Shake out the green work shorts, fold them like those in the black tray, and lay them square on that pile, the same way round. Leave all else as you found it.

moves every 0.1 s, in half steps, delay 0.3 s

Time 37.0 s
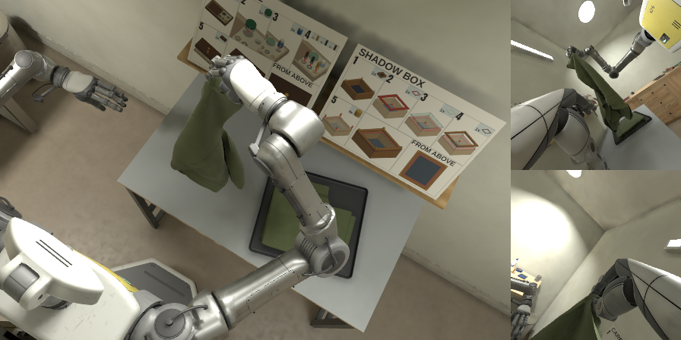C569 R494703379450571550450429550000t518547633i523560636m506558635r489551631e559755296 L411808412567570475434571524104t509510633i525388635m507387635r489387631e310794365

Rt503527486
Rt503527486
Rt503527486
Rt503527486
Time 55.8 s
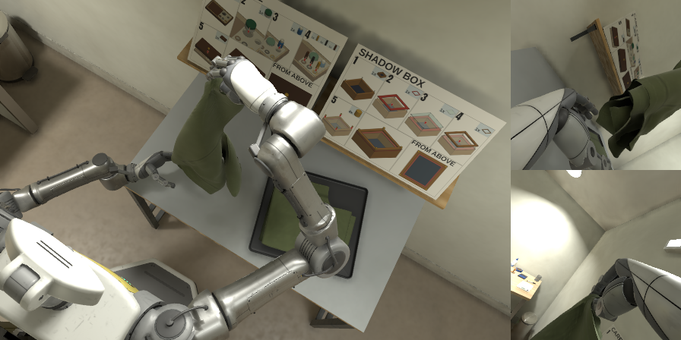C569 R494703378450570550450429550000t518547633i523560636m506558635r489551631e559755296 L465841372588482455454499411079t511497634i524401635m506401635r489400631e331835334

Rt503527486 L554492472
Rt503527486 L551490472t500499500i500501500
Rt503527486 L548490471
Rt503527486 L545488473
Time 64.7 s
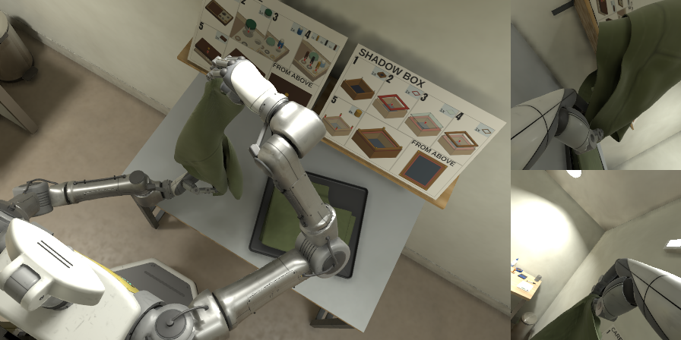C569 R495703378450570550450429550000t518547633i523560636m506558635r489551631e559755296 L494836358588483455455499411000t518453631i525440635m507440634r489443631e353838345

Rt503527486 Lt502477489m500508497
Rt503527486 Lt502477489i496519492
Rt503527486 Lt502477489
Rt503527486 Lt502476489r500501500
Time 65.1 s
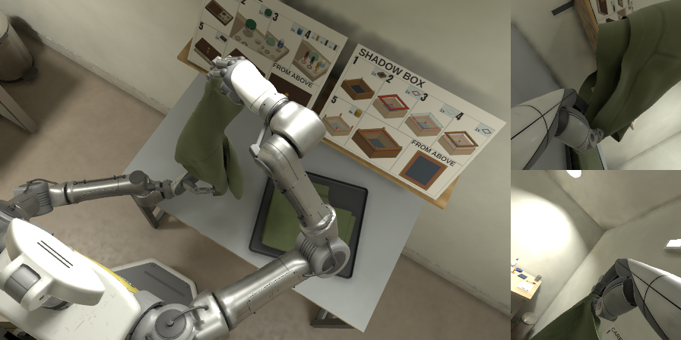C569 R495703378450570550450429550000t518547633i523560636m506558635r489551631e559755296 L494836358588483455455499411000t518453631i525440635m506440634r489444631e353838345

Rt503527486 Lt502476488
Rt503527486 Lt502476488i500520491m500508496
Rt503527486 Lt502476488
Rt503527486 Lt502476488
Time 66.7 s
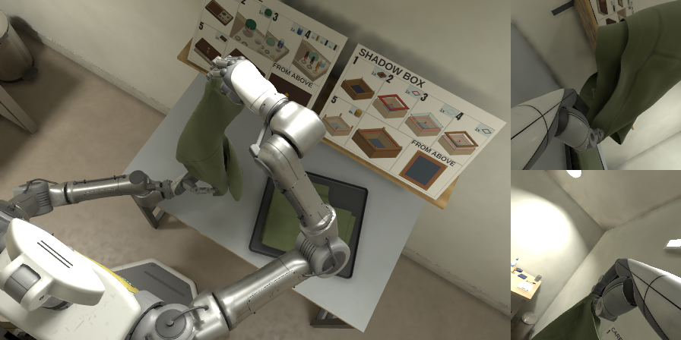C569 R495703378450570550450429550000t518547633i523560636m506558635r489551631e559755296 L494836358588483455454499411000t518453632i519440635m507441635r489446631e353838345

Rt503527486 Lt502476488
Rt503527486 Lt502476488
Rt503527486 Lt502476488
Rt503527486 Lt502476488
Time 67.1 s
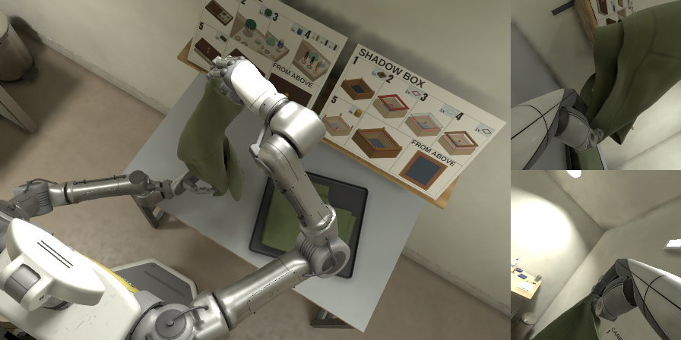C569 R495703378450570550450429550000t518547633i523560636m506558635r489551631e559755296 L494836358588483455454499411000t518453632i519440635m507441635r489446631e353838345

Rt503527486 Lt502476488
Rt503527486 Lt502476488
Rt503527486 Lt502476488
Rt503527486 Lt502476488
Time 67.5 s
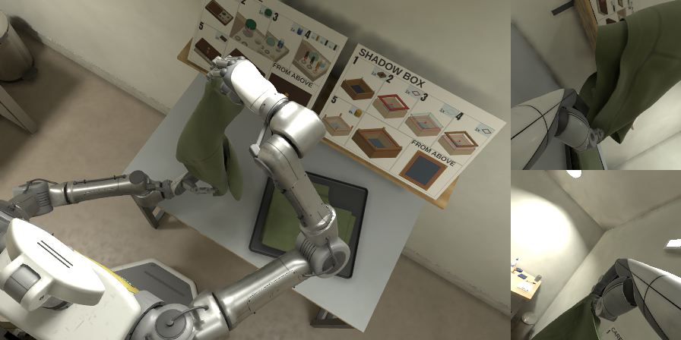C569 R495703378450570550450429550000t518547633i523560636m506558635r489551631e559755296 L494836358588483455454499411000t518453632i519440635m507441635r489446631e353838345

R505500494t503527486 L492492503504502502500t502476488
R520510483499502498500t503527486 L478480511509502506500t502476488
R533518477498502497500t503527486 L467468519513504508500t502476488
R539522475498502497500t503527486 L462462522515506511500t502476488e462430585
R540524474496502498500t503527486 L460458523518506512500t502476488e463418587
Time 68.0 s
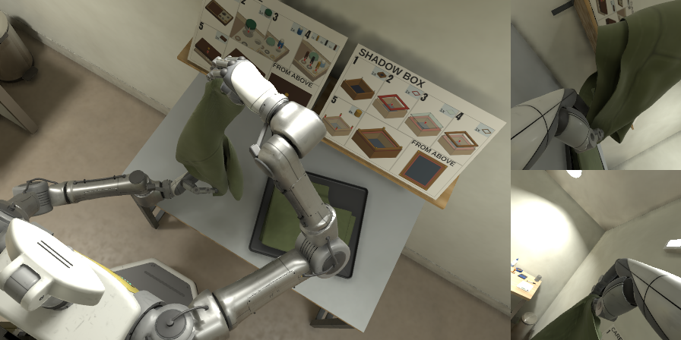C569 R496703378450571550450429550000t518547633i523560636m506558635r489552631e560756294 L493836359588485454454500411000t518453632i519440635m507441635r489446631e351835350

R542528473496504498500t503527486 L458454524518506512500t502476488e466406590
R544530472t503527486 L458450524518508512500t502476488e470394590
R544532472498504497500t503527486 L460450523519508513500t502476488e474388582
R542536473495504496500t503527486 L460446523521508512500t502476488e478376577
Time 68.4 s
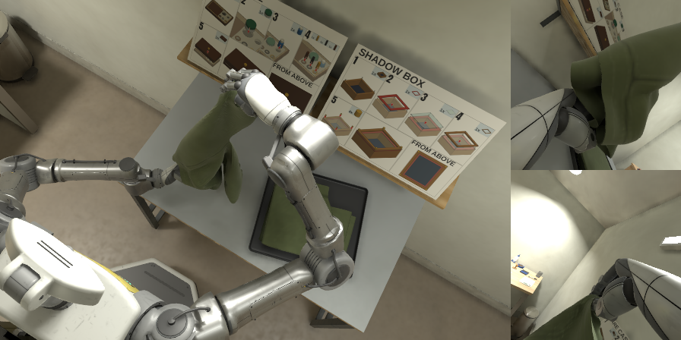C569 R503708374452572550450431552000t518547633i523560636m506558635r489551631e563759289 L486829363587496451451505413000t518453632i519440635m507441635r489446631e344823364

R539538472495504496500t503527486 L462442522522508514500t502476488
R538540474t503527486 L464440523522508514500t502476488e488360560
R535544473496502498500t503527486 L467438523522508514500t502476488e496356549
R533546474495504496500t503527486 L470436523523508516500t502476488e498354538
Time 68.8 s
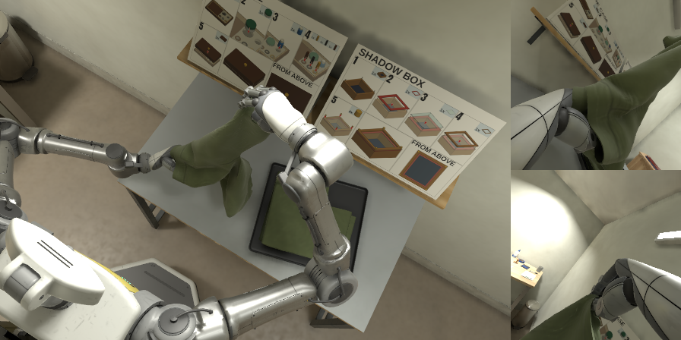C569 R514717368455574550451433556000t518547633i523560636m506558635r489551631e567766277 L477818369584513447446513417000t518453632i519440635m507441635r489446631e336791385

R529550475495504496500t503527486 L473432521524508517500t502476488e502350528
R526552474498504497500t503527486e499516478 L475428520524508517500t502476488e505350514
R526558474498504497500t503527486e496542463 L475424520524510517500t502476488e506350501
R524562476496504498500t503527486e494546460 L473422521524510517500t502476488e505350489
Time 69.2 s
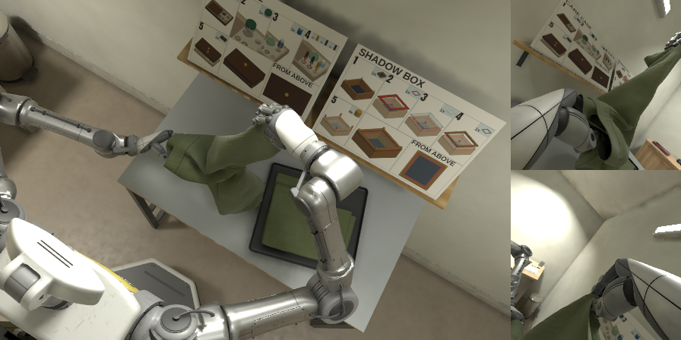C569 R521726363458576549451435558000t518547633i523560636m506558635r489551631e568770270 L470808374579529447441519422000t518453632i519440635m507441635r489446631e335768392

R524566476t503527486e493544459 L475418520524510517500t502476488e507352478
R524570478496502498500t503527486 L477418519524508517500t502476488e506360467
R522572479496504498500t503527486 L478416518524508517500t502476488e509366457
R519574479496504498500t503527486 L482412515527510518500t502476488e510372449
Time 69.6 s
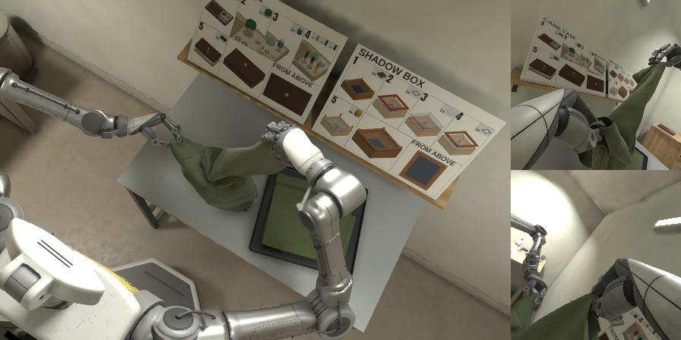C569 R528740358461578549452437561000t518547633i523560637m506558635r489551631e567782258 L464791379571550450433525431000t518453632i518440635m507441635r489446631e335728391

R518574480495504496500t503527486 L485412513527510518500t502476488e511380443
R516574484t503527486 L487414509525510519500t502476488e516392440
R511574488497502495500t503527486 L490414507525508519500t502476488
R508572490497504495500t503527486 L495416503527508518500t502476488
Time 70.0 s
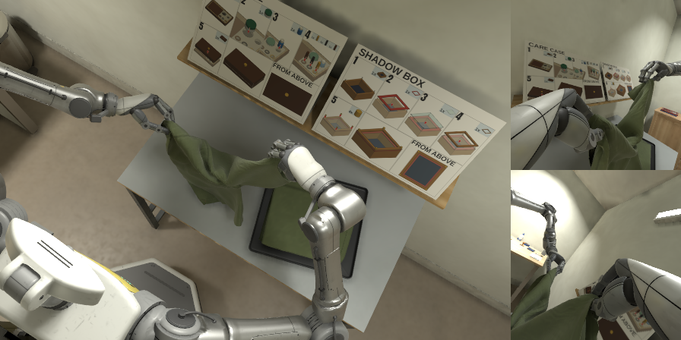C569 R533757354463579548453439564000t518547633i523560637m506558635r489551631e564791248 L459774384561566456425528440000t518453632i518440635m507441635r489446631e336701380

R503568493496504498500t503527486 L500418500524508517500t502476488
R498564497496504498500t503527486 L503420498523508516500t502476488e512444450
R493562500496504498500t503527487 L505422497520508515500t502476488e504462461
R485562503498504497500t503527487 L508424497519506513500t502476488e502476474
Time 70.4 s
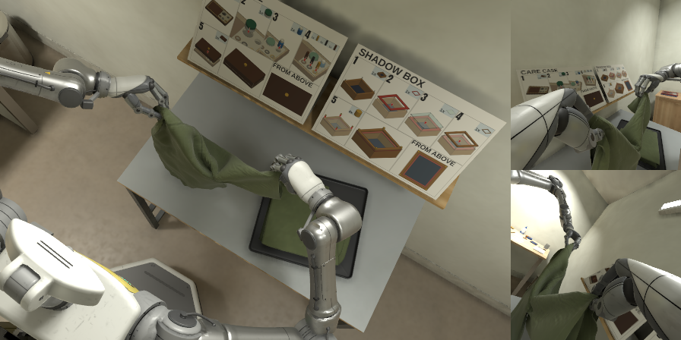C569 R536771351466581547452442566000t518547633i523560637m506558635r489551631e561797243 L457759385551579465419529448000t518453632i518440635m507441635r489446631e337685369

R480560507498504497500t503527486 L510424498518506512500t502476488e501488487
R476558507496504498500t503527486i498477490 L513426498518506512500t502476488e502498499
R471556511496504498500t503527486 L517428496517506510500t502476488e505504507
R466552511498504497500t503527487 L519430496517506510500t502476488e510506515
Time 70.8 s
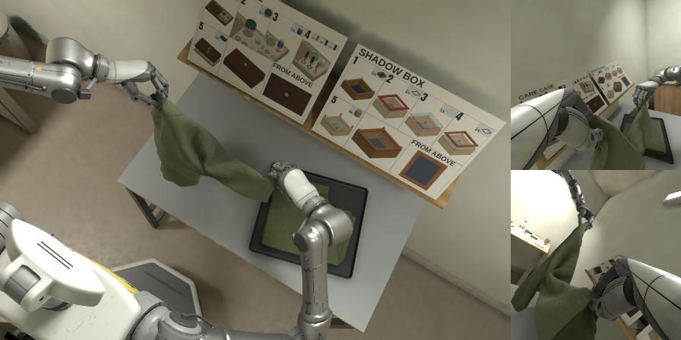C569 R535786352468583547454444569000t518547633i523560637m506558635r489551631e557804239 L458743386539589476414526457000t518453632i518440635m507441635r489446631e338676360

R462550512498502497500t503527487 L521432495517506510500t502476488e517504517
R462548515496502498500t503527486 L523434494516506508500t502476488
R460548516496504498500t503527486 L523438494516504508500t502476488
R459544514t503527486 L523440491516504508500t502476488
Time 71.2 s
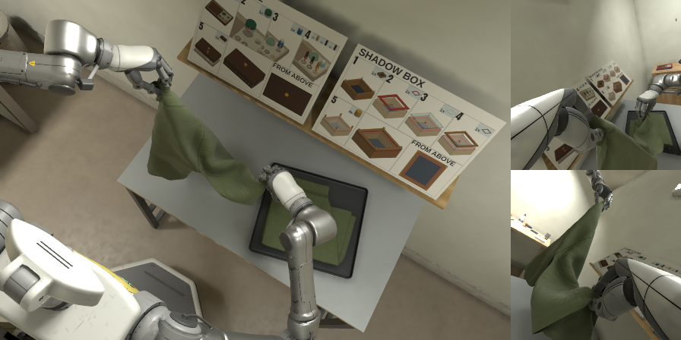C569 R530798354471584545455446571000t518547633i524560637m506558635r489551631e553810238 L462729386530594486410524464000t518453632i518440635m507441635r489446631e339675360

R459540514499502498500t503527486 L524442488513506508500t502476488
R460540516499504498500t503527486 L526444489513506508500t502476488
R458538517499504498500t503527486 L526450492513504508500t502476488e545476488
R466528514499502498500t503527486 L519460492509502506500t502476488
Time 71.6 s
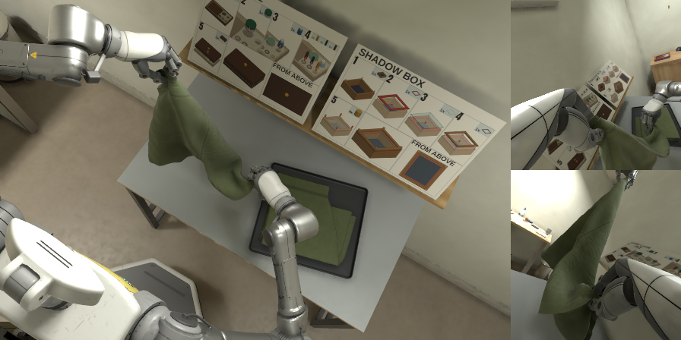C569 R522809358473586544456449573000t518547633i524560637m506558635r489551631e548816239 L467716386523597496407521470000t518453632i518440635m507441635r489446631e345672360

R482512505t503527486 L507476493t502476488
Rt503527486 Lt502476488
Rt503527486 L496498498t502476488
Rt503527486 Lt502476488
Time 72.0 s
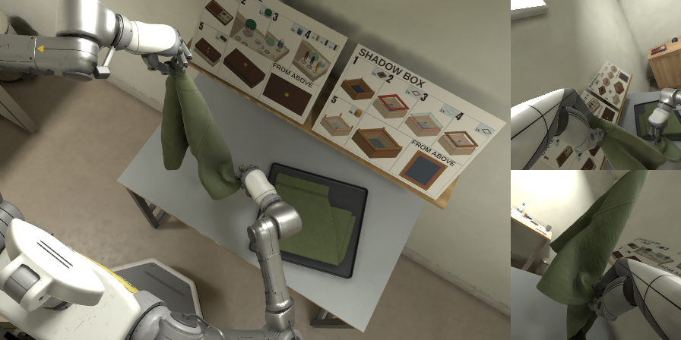C569 R514817361475587543457450575000t518547633i524560637m506558635r489551631e542822242 L472706384517598504405517474000t518453632i518440635m507441635r489446631e353668357

Rt503527486 Lt502476488
Rt503527486 Lt502476488
Rt503527486 Lt502476488
R497498500t502521489i498482492m500494496r499503500 Lt502476488
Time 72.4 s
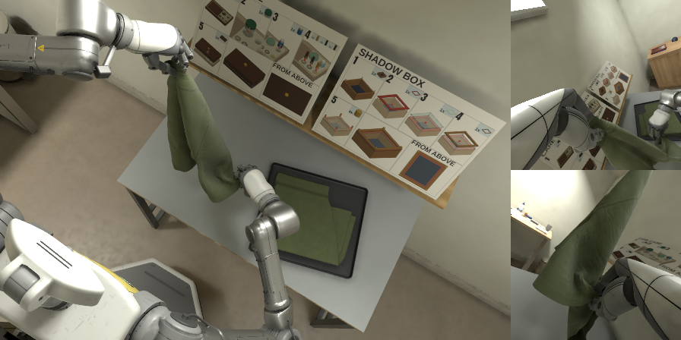C569 R513817361475587543457450575000t518547633i524560637m506558635r489551631e542823242 L472705384517598504405517474000t518453632i518440635m507441635r489446631e353668357

Rt499502497i501499498m500506499r499511501 Lt502476488
Rt496480501i501515499m500519500r500523502 Lt502476488
Rt496474502i500520499m500517501r500525501 Lt502476488
Rt495474502i499519499m500516501r501516499 Lt502476488
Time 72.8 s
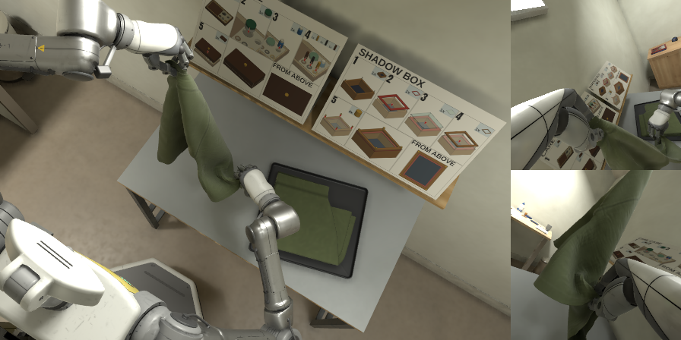C569 R513817361475587543457450575000t518547633i524560637m506558635r489552631e542823242 L472705384517598504405517474000t518453632i518440635m507441635r489446631e353668357

Rt498488501i500509500r500508498 Lt502476488
Rr500504499 Lt502476488
Lt502476488
Rt500501500r500501500 Lt502476488
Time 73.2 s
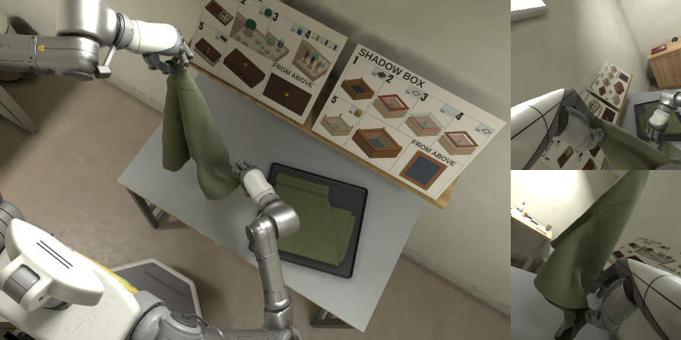C569 R513818362475587543457450575037t514524634i525578635m506576635r489577632e542823243 L472705384517598504405517474000t518453632i518440635m507441635r489446631e353668357

Lt502476488
Lt502476488
Lt502476488
Lt502476488
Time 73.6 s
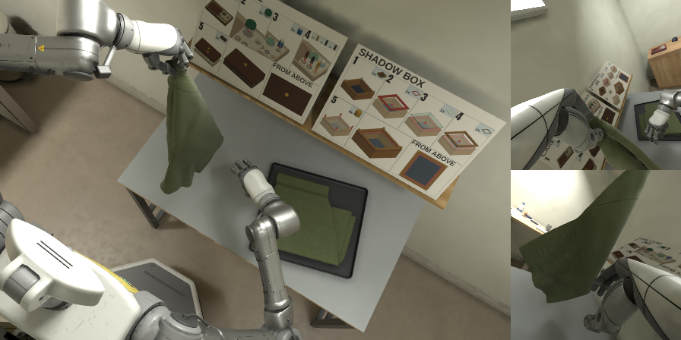C569 R513817362475587543457450575044t514521634i525581636m506580635r489581631e542823243 L472705384517598504405517474000t518453632i518440635m507441635r489446631e353668357

Lt502476488
Lt502476488
Lt502476488
Lt502476488
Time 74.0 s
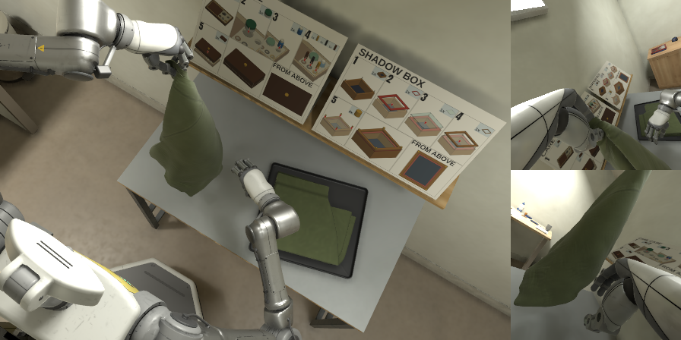C569 R513817362475587543457450575043t514521634i525581636m506580635r489581631e542823243 L472705384517598504405517474000t518453632i518440635m507441635r489446631e353668357

R497498500 Lt502476488
Lt502476488
Lt502476488
R496498498 Lt502476488
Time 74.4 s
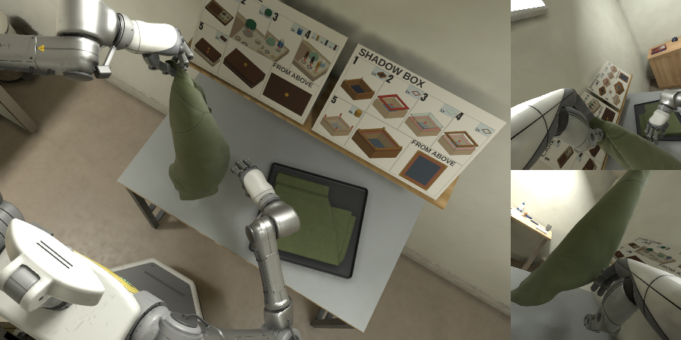C569 R513817362475587543457450575043t514521634i525581636m506580635r489581631e542823243 L472705384517598504405517474000t518453632i518440635m507441635r489446631e353668357

Lt502476488
Lt502476488
Rt500499500m500501500r500501500 Lt502476488
R501492492504500502500t500498500i500502500m500503500r500502500 Lt502476488
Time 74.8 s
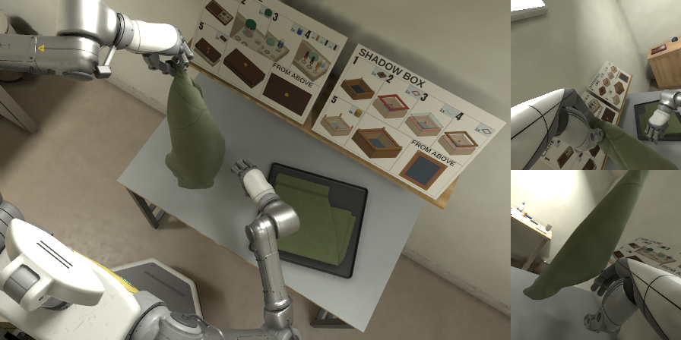C569 R513817362475587543457450575043t514521634i525581636m506580635r489581631e542823243 L472705384517598504405517474000t518453632i518440635m507441635r489446631e353668357

R507484485508498504500t500499500i500501500m500501500r500501500 Lt502476488
R511480478509496506500t499497500i500504500m500503500r500504500 Lt502476488
R513478474510496508500t500499500i500501500m500501500r500501500e499498474 Lt502476488
R513476474512498506500t499496500i500504500m500504500r500504500e498500472 Lt502476488
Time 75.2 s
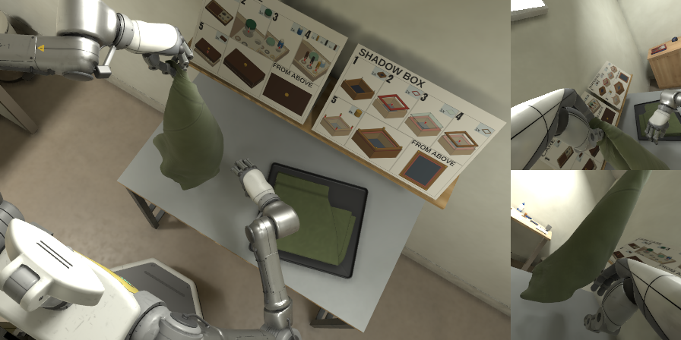C569 R513817361474586544457449574044t514520634i525581636m506581635r489582631e542823242 L472705384517598504405517474000t518453632i518440635m507441635r489446631e353668357

R514476471513496508500t500499500i499500500m500501500r500500499e501498470 Lt502476488
R514474471513496508500t499496500i500503500m500503500r500503500 Lt502476488
R515474472513496508500t500499500i500501500m500500499r500501500 Lt502476488
R515472472513496508500t499496500i500504500m500503500r500504500 Lt502476488
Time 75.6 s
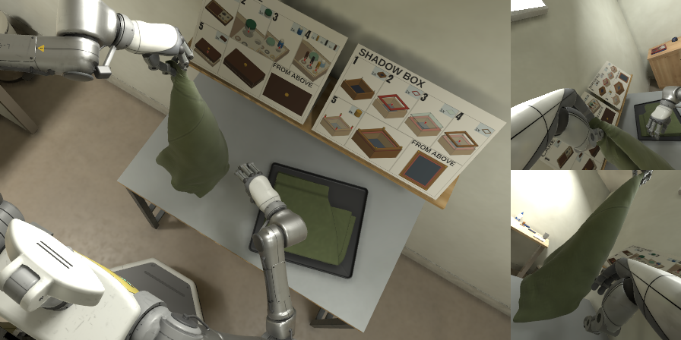C569 R516812357469581550458441569049t513518634i525584636m506584635r489584631e542822235 L472705384517598504405517474000t518453632i518440635m507441635r489446631e353668357

R514474471511496509500t500499500i500501500m500501500r500501500 Lt502476488
R512476472511496509500t499496500i500504500m500504501r500504500 Lt502476488
R513478474510496508500t500499500i500501500m500501500r500501500 Lt502476488
R511478478510496508500t499496500i500504500m500504500r500504500 Lt502476488
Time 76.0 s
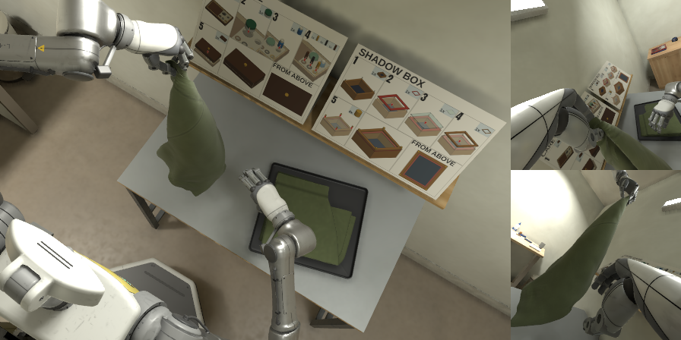C569 R520807351463574557460432562054t513515634i525586636m507586635r489587631e542821229 L472705384517598504405517474000t518453632i518440635m507441635r489446631e353668357

R509480481509496506500t499494500i500506500m500506500r500506500 Lt502476488
R505486487507498503500t499491500i500509500m500509500r500509500 Lt502476488
Rt498490500i500510500m500511500r500510500 Lt502476488
Lt502476488
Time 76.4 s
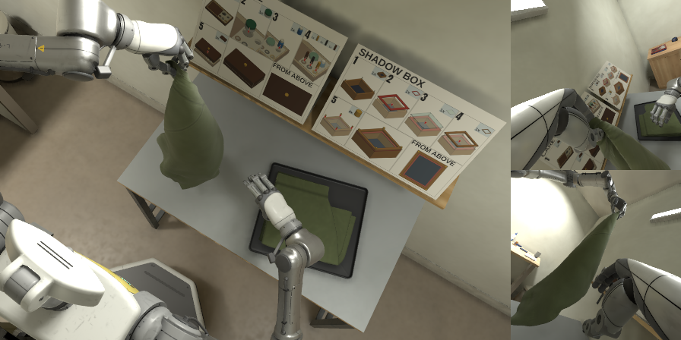C569 R523802346458566561463425555060t512513634i525589636m507589635r489590631e540822224 L472705384517598504405517474000t518453632i518440635m507441635r489446631e353668357

Ri500504500r500504500 Lt502476488
Lt502476488
Lt502476488
Lt502476488
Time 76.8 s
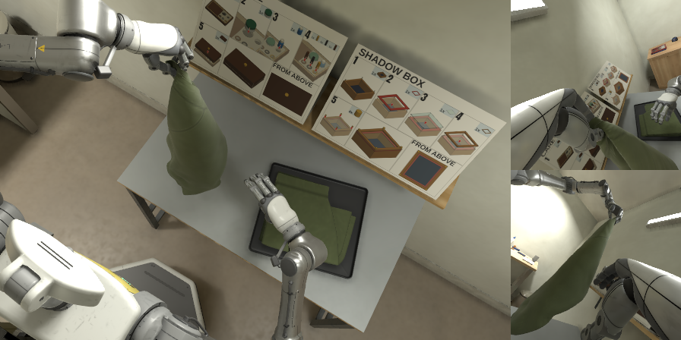C569 R524800344456564563463423552083t511502634i525600636m507601635r488601631e539822223 L472705384517598504405517474000t518453632i518440635m507441635r489446631e353668357

Lt502476488
Lt502476488
Lt502476488
Lt502476488
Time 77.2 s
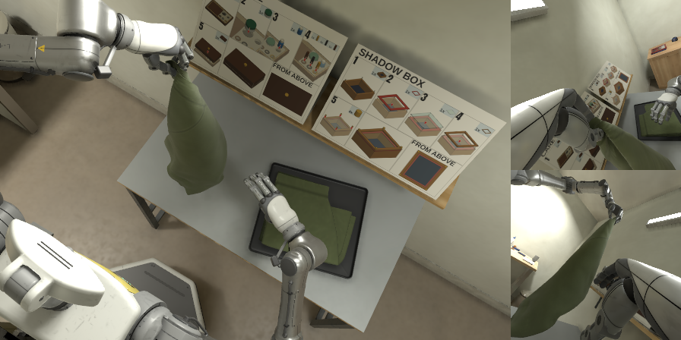C569 R524800344456564563463423552085t510500634i525602636m507602635r488602631e539822223 L472705384517598504405517474000t518453632i518440635m507441635r489446631e353668357

Lt502476488
Lt502476488
Lt502476488
Lt502476488
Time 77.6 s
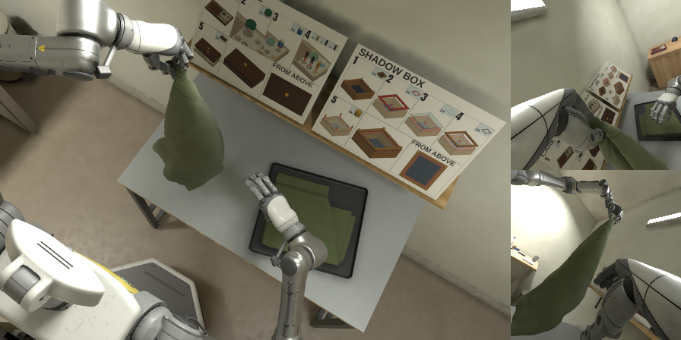C569 R524800344456564563463423552085t510500634i525602636m507602635r488602631e539822223 L472705384517598504405517474000t518453632i518440635m507441635r489446631e353668357

Lt502476488
Lt502476488
Lt502476488
Lt502476488
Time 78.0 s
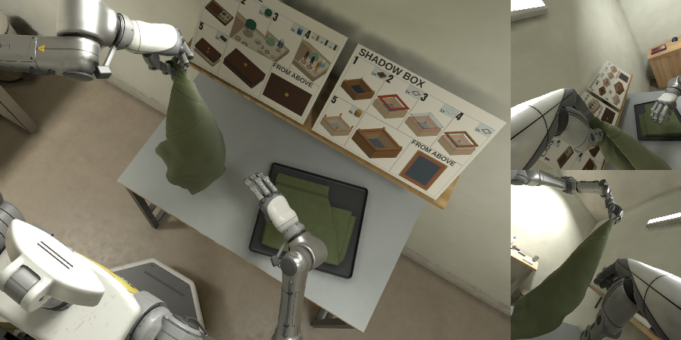C569 R524800344456564563463423552085t510500634i525602636m507602635r488602631e539822223 L472705384517598504405517474000t518453632i518440635m507441635r489446631e353668357

Lt502476488
Lt502476488
Lt502476488
Lt502476488
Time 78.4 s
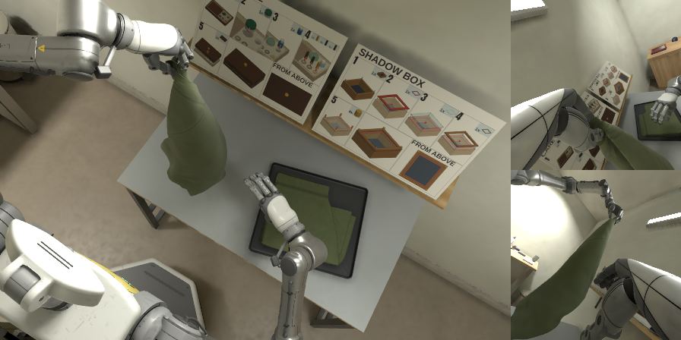C569 R524800344456564563463423552085t510500634i525602636m507602635r488602631e539822223 L472705384517598504405517474000t518453632i518440635m507441635r489446631e353668357

Lt502476488
Lt502476488
Lt502476488
Lt502476488
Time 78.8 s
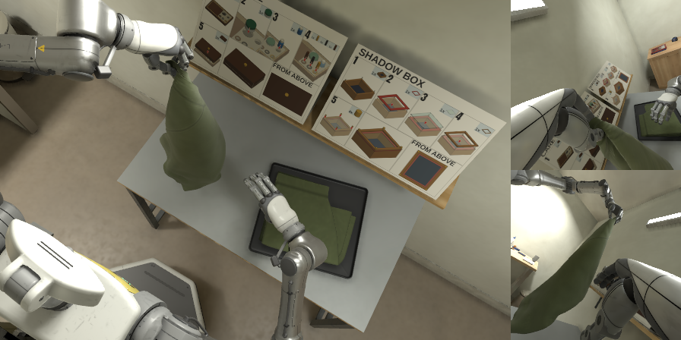C569 R524800344456564563463423552085t510500634i525602636m507602635r488602631e539822223 L472705384517598504405517474000t518453632i518440635m507441635r489446631e353668357

Lt502476488
Lt502476488
Lt502476488
Lt502476488
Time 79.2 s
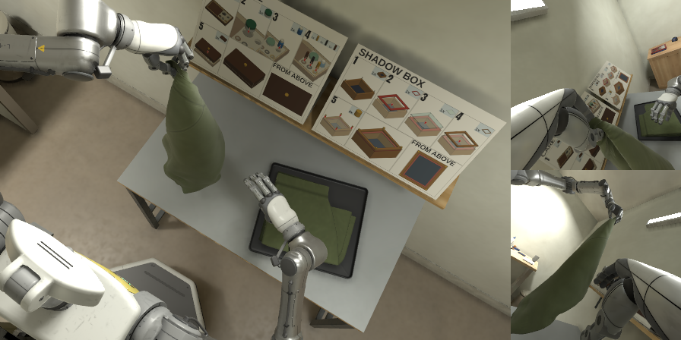C569 R524800344456564563463423552085t510500634i525602636m507602635r488602631e539822223 L472705384517598504405517474000t518453632i518440635m507441635r489446631e353668357

Lt502476488
Lt502476488
Lt502476488
Lt502476488
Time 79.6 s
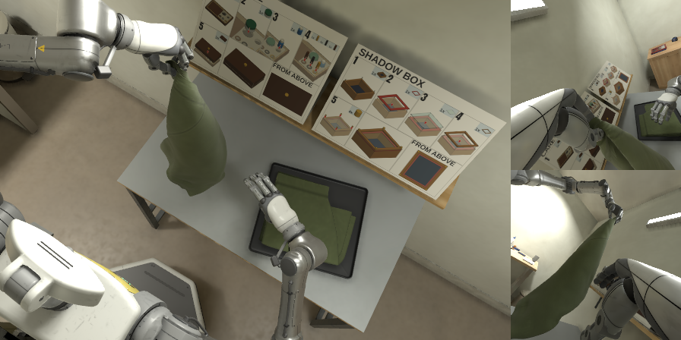C569 R524800344456564563463423552085t510500634i525602636m507602635r488602631e539822223 L472705384517598504405517474000t518453632i518440635m507441635r489446631e353668357

Lt502476488
Lt502476488
Lt502476488
Lt502476488
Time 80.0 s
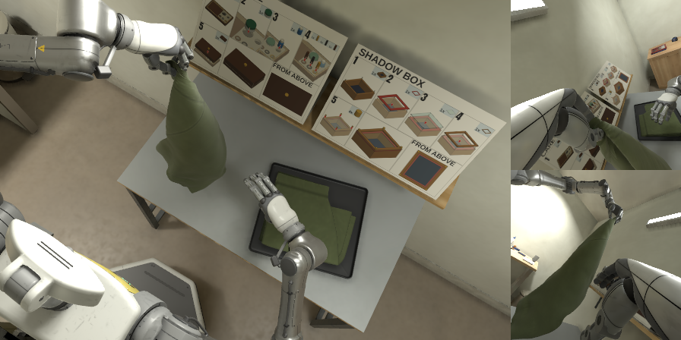C569 R524800344456564563463423552085t510500634i525602636m507602635r488602631e539822223 L472705384517598504405517474000t518453632i518440635m507441635r489446631e353668357

Lt502476488
Lt502476488
Lt502476488
Lt502476488
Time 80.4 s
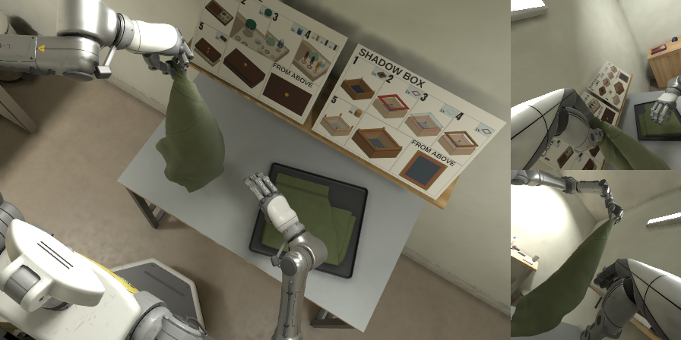C569 R524800344456564563463423552085t510500634i525602636m507602635r488602631e539822223 L472705384517598504405517474000t518453632i518440635m507441635r489446631e353668357

Lt502476488
Lt502476488
Lt502476488
Lt502476488
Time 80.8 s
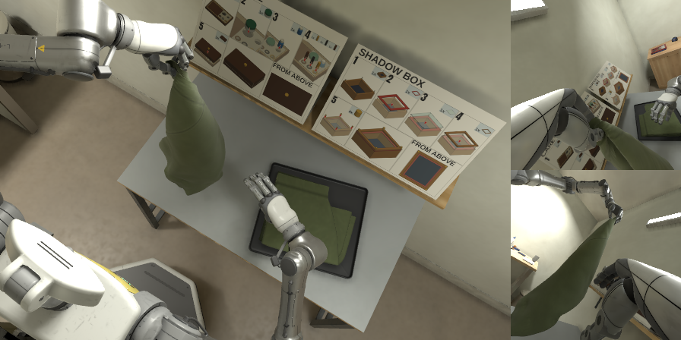C569 R524800344456564563463423552085t510500634i525602636m507602635r488602631e539822223 L472705384517598504405517474000t518453632i518440635m507441635r489446631e353668357

Lt502476488
Lt502476488
Lt502476488
Lt502476488
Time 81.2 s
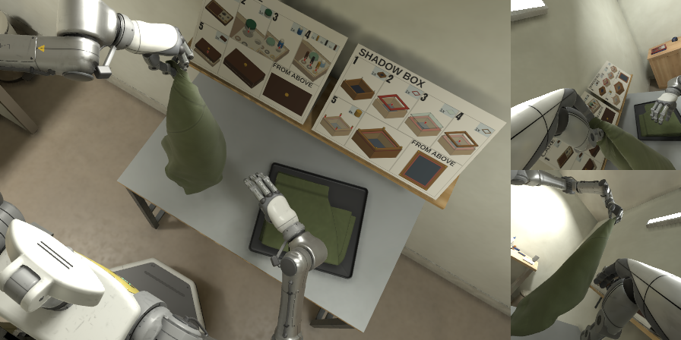C569 R524800344456564563463423552085t510500634i525602636m507602635r488602631e539822223 L472705384517598504405517474000t518453632i518440635m507441635r489446631e353668357

Lt502476488
Lt502476488
Lt502476488
Lt502476488
